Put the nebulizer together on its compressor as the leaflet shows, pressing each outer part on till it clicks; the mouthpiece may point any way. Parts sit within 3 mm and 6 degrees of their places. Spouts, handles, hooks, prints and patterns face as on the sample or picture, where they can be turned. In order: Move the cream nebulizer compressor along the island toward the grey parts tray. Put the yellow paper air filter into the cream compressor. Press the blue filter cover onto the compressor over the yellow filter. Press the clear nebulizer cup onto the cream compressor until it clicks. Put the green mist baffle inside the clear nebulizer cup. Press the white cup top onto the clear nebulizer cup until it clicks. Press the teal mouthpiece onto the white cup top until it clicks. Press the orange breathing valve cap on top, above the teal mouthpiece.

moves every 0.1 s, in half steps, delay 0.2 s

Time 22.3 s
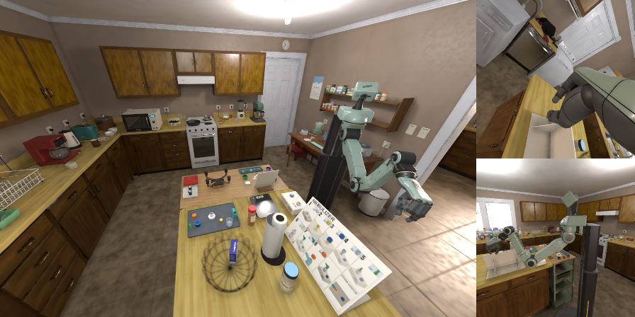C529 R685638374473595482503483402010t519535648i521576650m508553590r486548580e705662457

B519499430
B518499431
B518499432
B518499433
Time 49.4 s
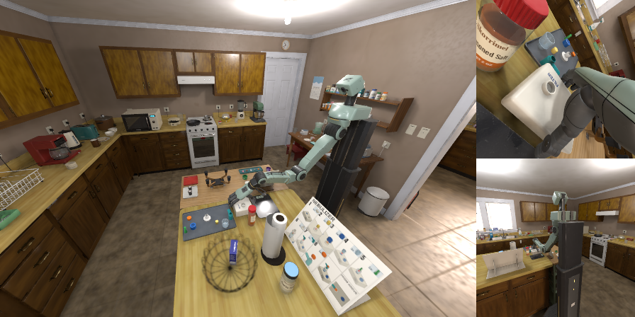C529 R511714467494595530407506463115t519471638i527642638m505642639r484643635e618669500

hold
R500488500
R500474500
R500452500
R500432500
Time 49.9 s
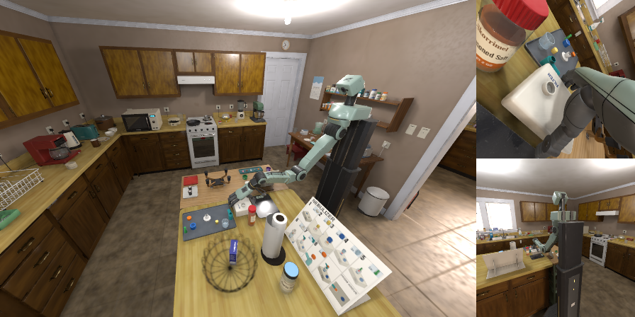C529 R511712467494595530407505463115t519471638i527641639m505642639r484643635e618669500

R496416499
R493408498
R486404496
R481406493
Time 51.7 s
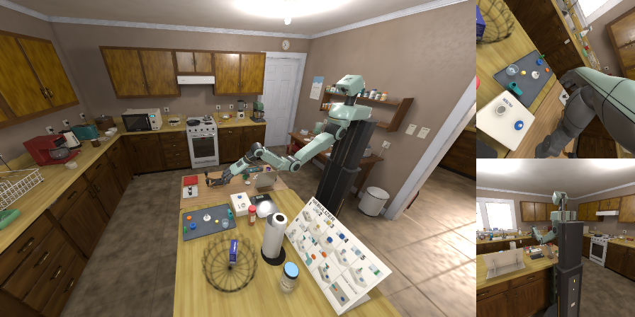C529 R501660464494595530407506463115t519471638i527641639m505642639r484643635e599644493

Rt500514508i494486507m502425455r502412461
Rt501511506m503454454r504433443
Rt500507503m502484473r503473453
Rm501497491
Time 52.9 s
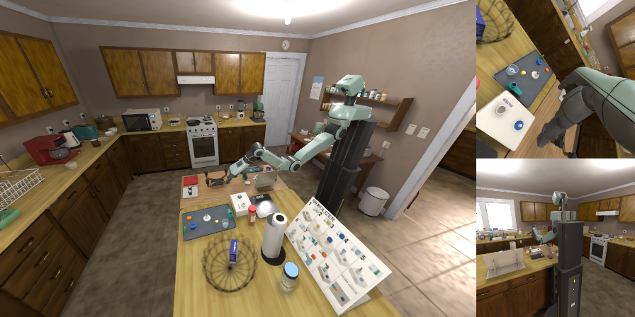C529 R501660464494595530407506463083t520487647i520626648m508552590r486549580e599644493

B497500482
B496500477
R499500503 B495500473
B494500469
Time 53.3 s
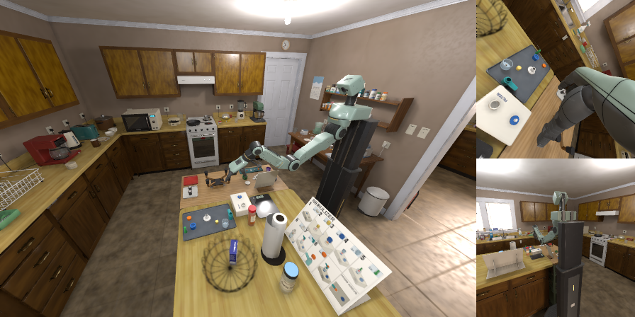C529 R499660474495595531405506468083t520487647i520626648m508552590r486549580e599644499

B493500465
B492500461
B491500457
R501500502 B491500453
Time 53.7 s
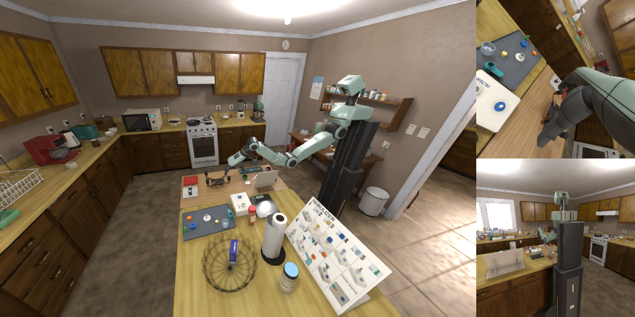C529 R497660492498595531403506476083t520487647i520626648m508552590r486549580e598644508

B490500450
B489501447
B489501444
B489501442
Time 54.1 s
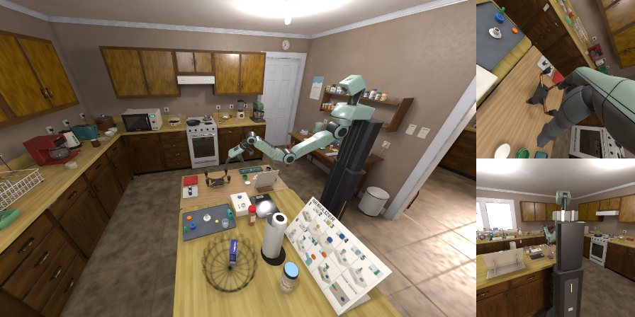C529 R497660523502595531401506490083t520487647i520626648m508552590r486549580e599644523

B488501440
B487501437
R501498502 B487501436
B487501434
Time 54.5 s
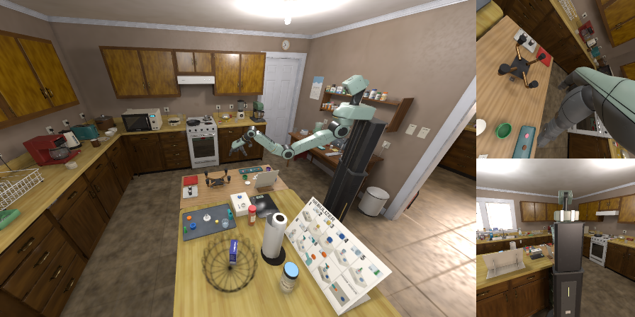C529 R504660566509595530401506511083t520487647i520626648m508552590r486549580e606644548

B487501433
B487501432
B486501432
B486501431
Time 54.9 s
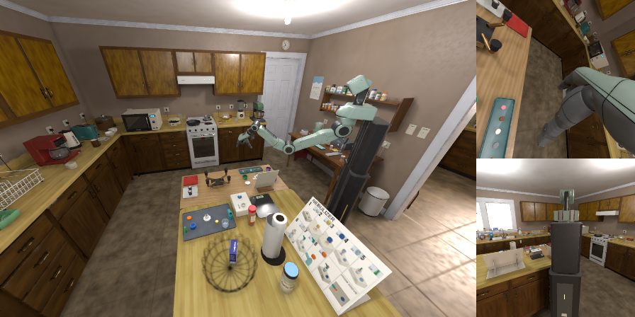C529 R519660603514595528404506529083t520487647i520626648m508552590r486549580e613644564

B486501431
B487501431
B487501432
B487501433
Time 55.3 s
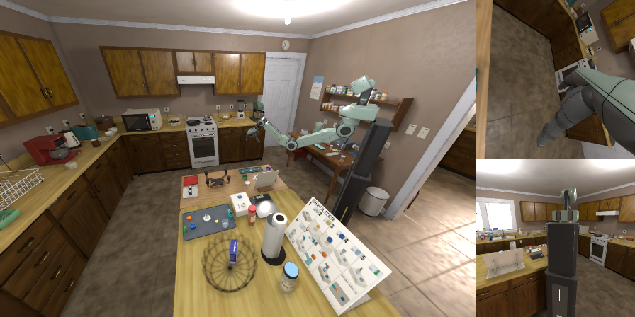C529 R543660641520595524413506549083t520487647i520626648m508552590r486549580e627644583

B487501434
B487501436
B487501437
R499500498 B488501440
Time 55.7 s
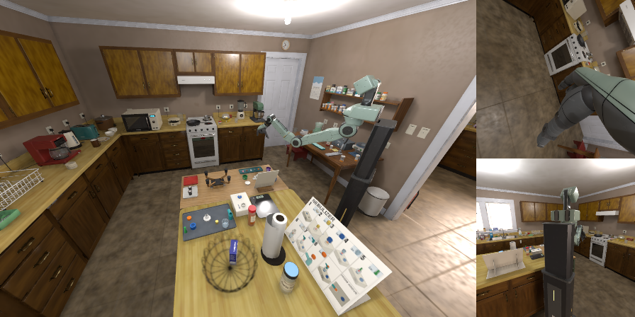C529 R575660673524595519425506566083t520487647i520626648m508552590r486549580e645644598

B489501442
B489501444
B489501447
B490501451
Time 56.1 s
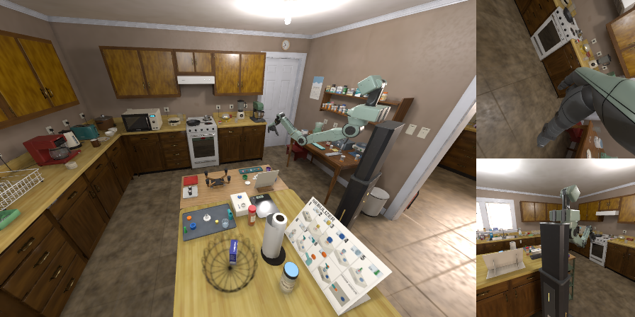C529 R608660695527595514439506579083t520487647i520626648m508552590r486549580e663644608

B491501454
B492501457
B492501461
R497500499 B493501466
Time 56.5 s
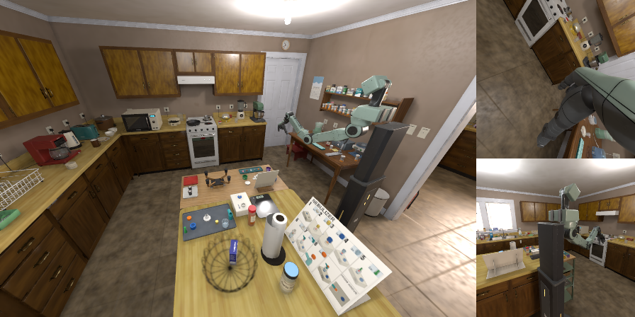C529 R639660708529595510452506588083t520487647i520626648m508552590r486549580e680644614

B494501469
B495501473
R498500501 B496501477
B497501482
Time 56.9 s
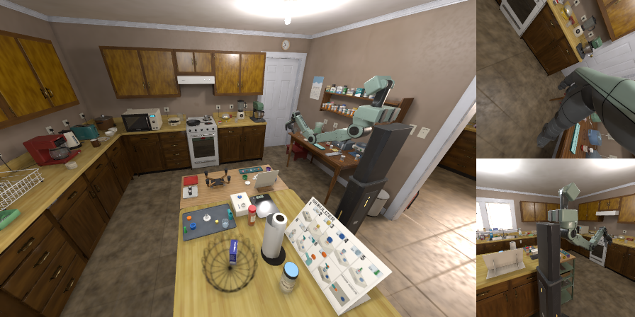C529 R664660715530595506463505593083t520487647i520626648m508552590r486549580e694644617

R496500501 B498501486
R497500499 B498501491
B499501495
B501501498
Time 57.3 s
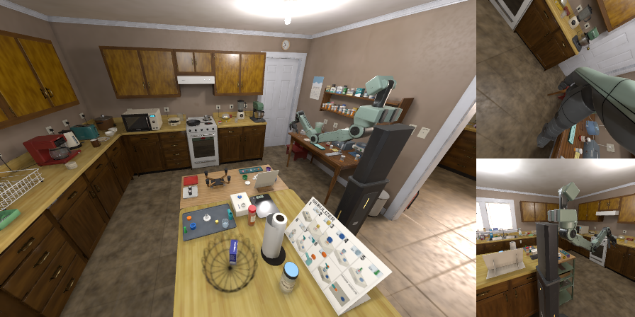C529 R673660717530595505468506595083t520487647i520626648m508552590r486549580e698644617

B506501500
B513501499
B519500497
B524500494
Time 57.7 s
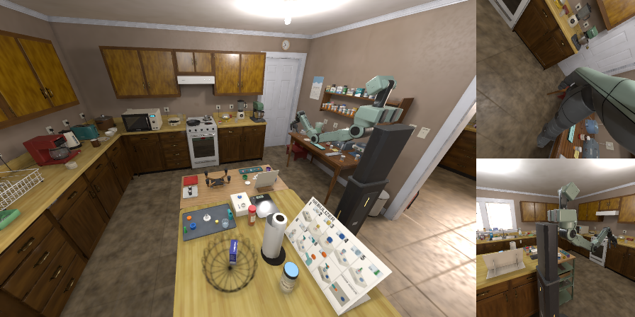C529 R673659718530595505468505595083t520487647i520626648m508552590r486549580e697644620

B529500494
B535500494
B540500494
B545499494
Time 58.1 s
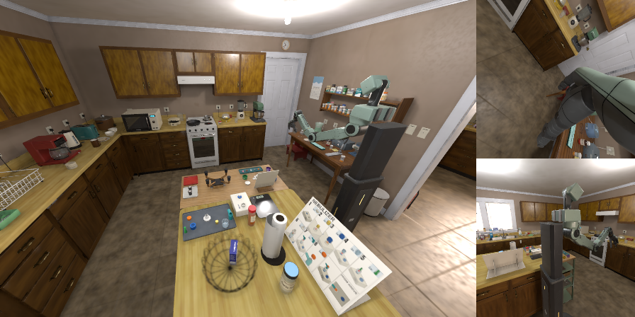C529 R670660727531595505468505594083t520487647i520626648m508552590r486549580e695644628

B549499493
B552499495
B555499496
B558499497
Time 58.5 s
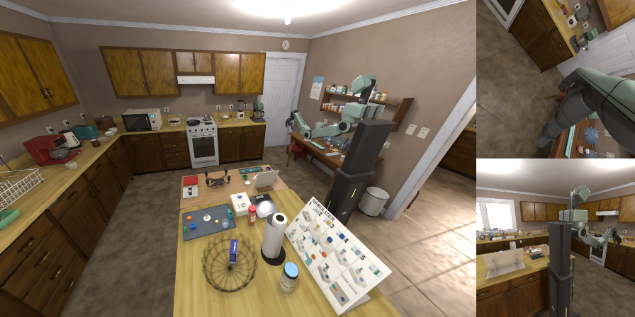C529 R667660747531595505468505595083t520487647i520626648m508552590r486549580e690644647

B560499498
B562499498
B563499498
B564499499
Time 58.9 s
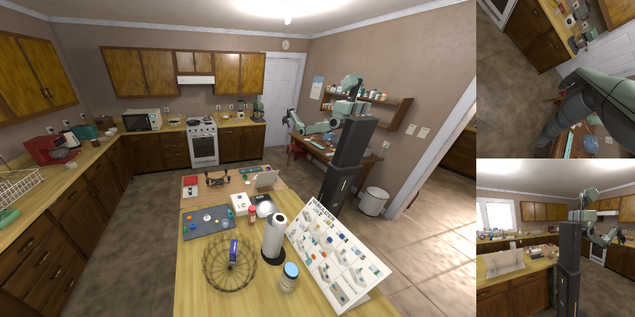C529 R661660775531595505469505595083t520487647i520626648m508552590r486549580e683644679

B563499500
B562499501
B562499501
B560500502
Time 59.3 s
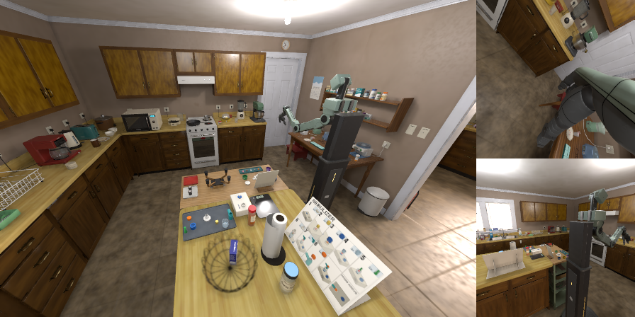C529 R655660804531595504470506595083t520487647i520626648m508552590r486549580e677644707

B557500502
B554500500
B550499499
B546499500
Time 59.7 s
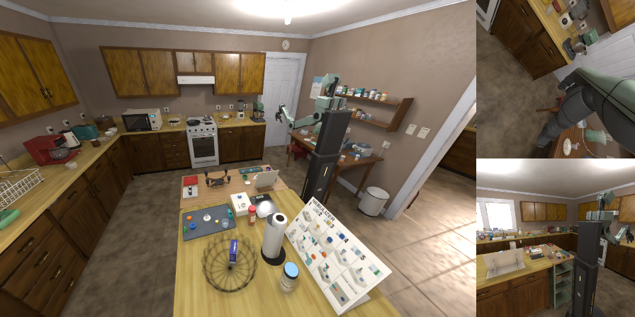C529 R649660827531595504469506595083t520487647i520626648m508552590r486549580e672644727

B542500501
B538500502
B533500500
B527500500
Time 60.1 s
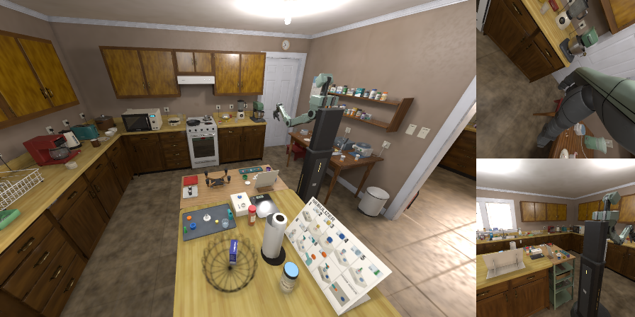C529 R644660849531595504469506595083t520487647i520626648m508552590r486549580e666644751

B521500500
B515500500
B509500500
B504500500
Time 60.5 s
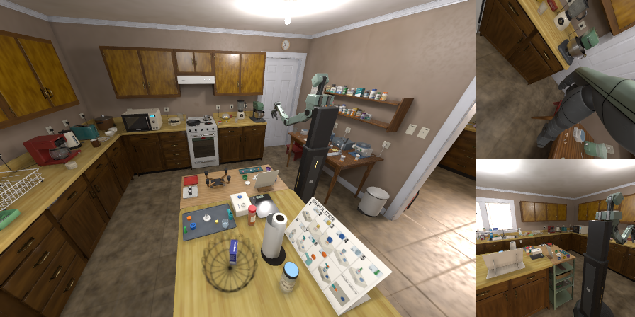C529 R641660859531595504470506595083t520487647i520626648m508552590r486549580e664644759

B503500502
B505500506
B509500511
B513500517
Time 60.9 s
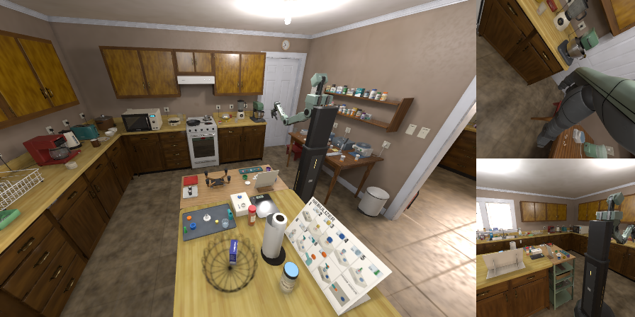C529 R640660862531595504469506595083t520487647i520626648m508552590r486549580e663644762

B518500522
R496502501 B521500526
B525500531
B528501535
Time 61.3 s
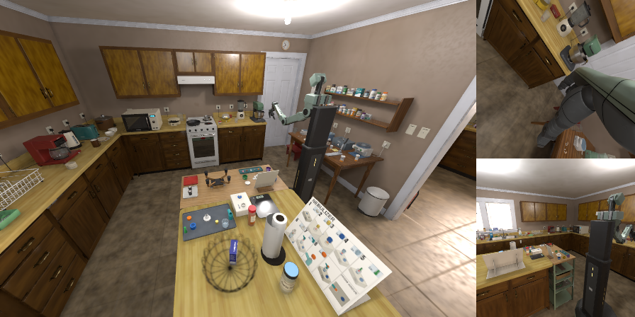C529 R629660864530595506465505593083t520487647i520626648m508552590r486549580e657644766

R498500501 B531501540
B534501542
B538501546
R498500501 B541502550
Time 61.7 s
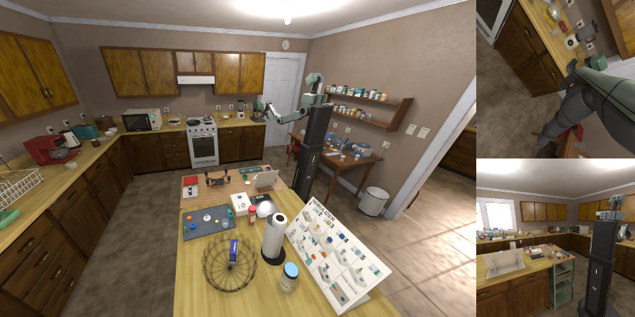C529 R600660867529595510454505588083t520487647i520626648m508552590r486549580e637644774

B543502554
R496502499 B545502555
B548502558
B550503562
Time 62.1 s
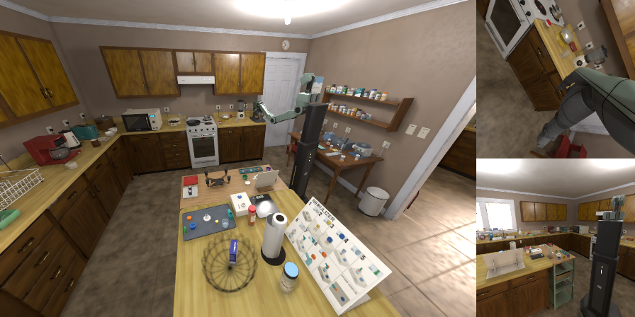C529 R563660867528595514440506580083t520487647i520626648m508552590r486549580e613644781

B552503564
B553503564
B554504566
B555504568
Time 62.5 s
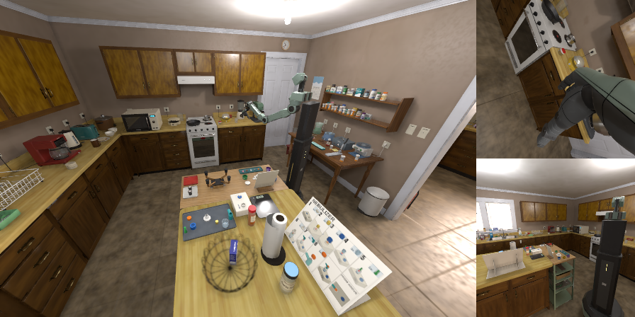C529 R524660860525595518428506569083t520487647i520626648m508552590r486549580e591644783

B556504567
B557504567
B557504568
R499500498 B556504567
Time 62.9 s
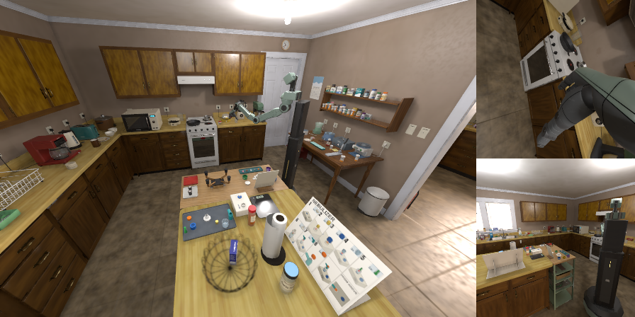C529 R477660841520595523415506552083t520487647i520626648m508552590r486549580e559644781

B556504567
B556504566
B554504565
B553504563
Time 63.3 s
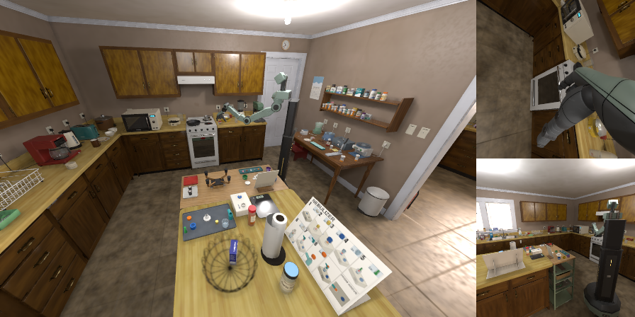C529 R434660813515595527406506533083t520487647i520626648m508552590r486549580e528644772

B552504561
B550503559
B548503557
B546503556
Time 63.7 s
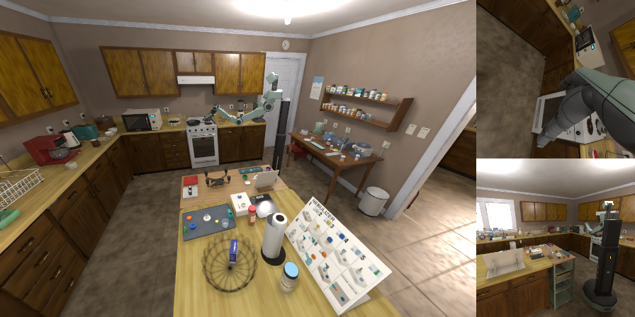C529 R400660779509595530401506513083t520487647i520626648m508552590r486549580e500644757

B543503552
R502498499 B541503548
R503498501 B538503545
B535502540
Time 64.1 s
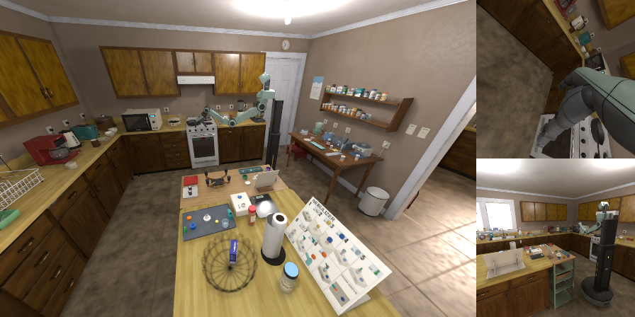C529 R377660743504595531400506495083t520487647i520626648m508552590r486549580e480644740

B532502535
R501498502 B528502532
B525502528
R503498501 B522501522
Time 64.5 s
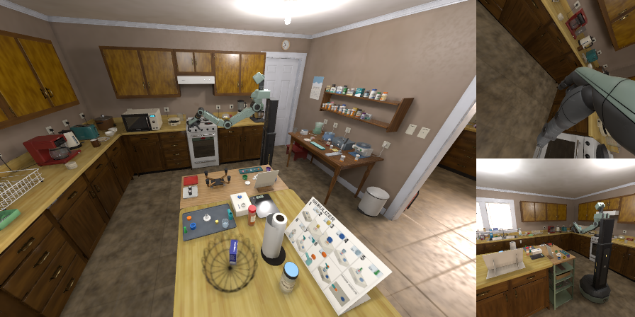C529 R363660711499595531402506480083t520487647i520626648m508552590r486549580e463644721

B518501517
R500500506 B514501514
R501498504 B510501511
B506501507
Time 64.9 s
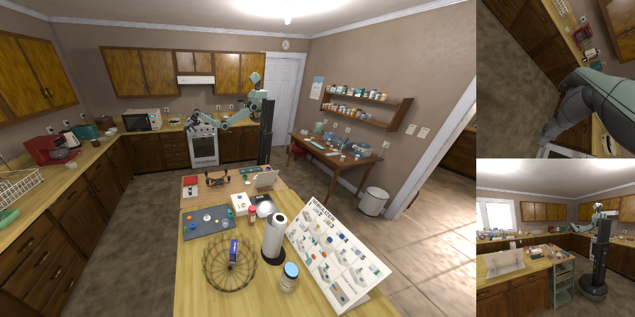C529 R357660694497595531404506472083t520487647i520626648m508552590r486549580e457644713

hold
B502501503
B505501503
R500500500 B510501502
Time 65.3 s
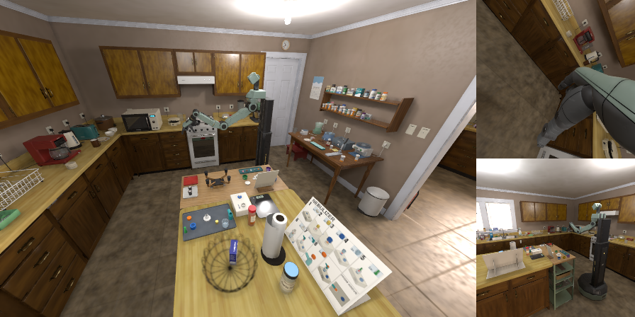C529 R355660691496595531404506471083t520487647i520626648m508552590r486549580e456644711

B515501499
B519501496
B523501494
B527500492
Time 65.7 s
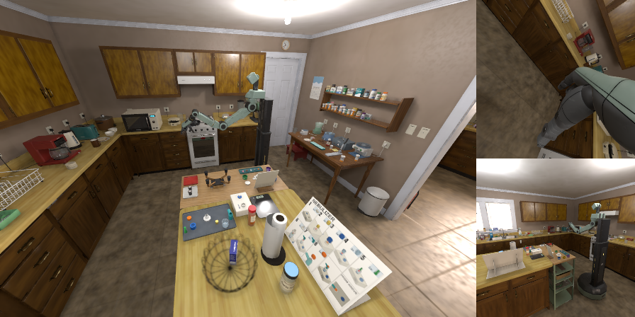C529 R353660687496595531405505470083t520487647i520626648m508552590r486549580e452644709

B531500490
B534500490
B538499491
B541499490
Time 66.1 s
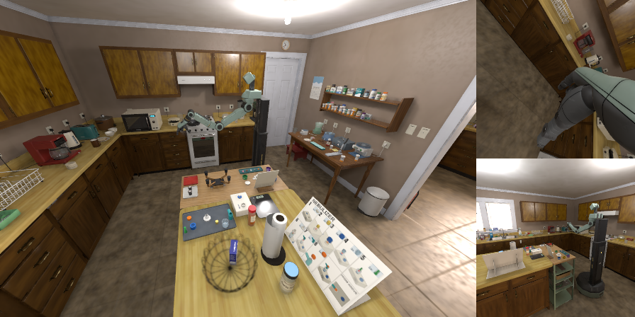C529 R342660683495595531405505469083t520487647i520626648m508552590r486549580e441644706

B545499492
B548499494
B551499494
B553498495
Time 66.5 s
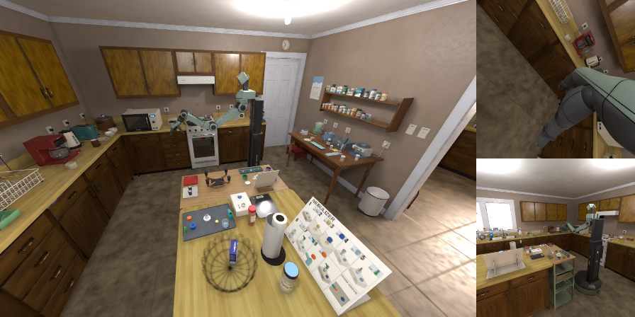C529 R321660679496595531405505470083t520487647i520626648m508552590r486549580e418644701

B556498495
B558498498
B560498500
B562498501
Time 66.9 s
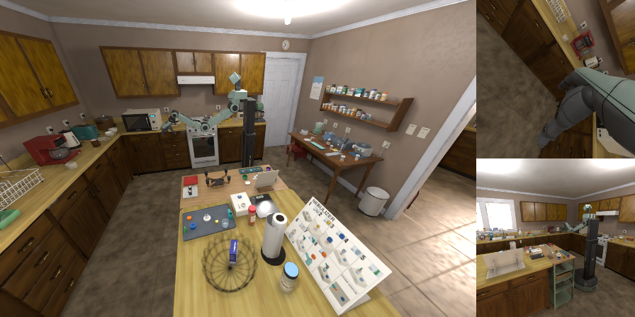C529 R300660676496595531405505471083t520487647i520626648m508552590r486549580e399644697

B563499502
B564499503
B565499502
B566499502
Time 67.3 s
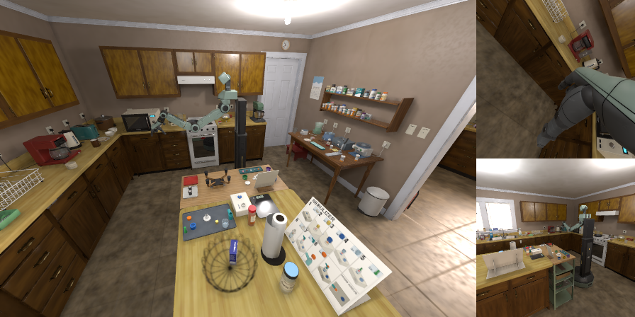C529 R272660670496595531404506471083t520487647i520626648m508552590r486549580e372644691

B565499502
B565499502
B565499502
B565499503
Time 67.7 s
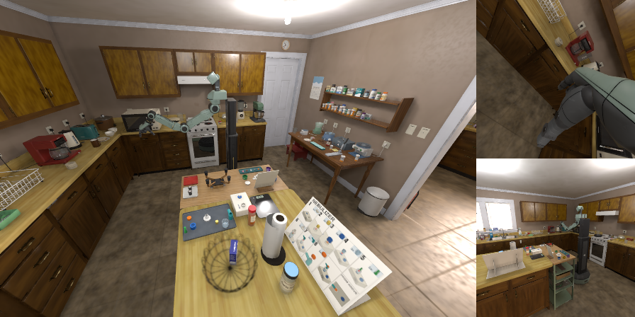C529 R244660664496595531404506471083t520487647i520626648m508552590r486549580e344644685

B563500503
B563500503
B561500501
B559500500
